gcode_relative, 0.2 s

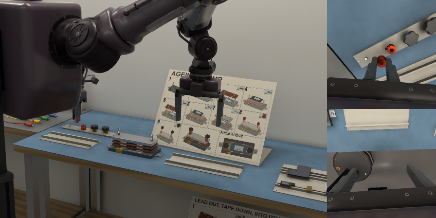R 410 -295 203, 0 0 -100, 31 -95 0, 110. L 491 340 55, 0 0 -100, -31 -95 0, 18. Base. Camera -566 -924 549, 76 59 -27, 62 -78 4

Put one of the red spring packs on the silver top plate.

T1 G91 G1 X-0.2 Y0.3 Z0.2
T2 G91 G1 X-5.4 Y-49.0 Z16.2 A-0.1 B-0.2 C-7.3 S11.6
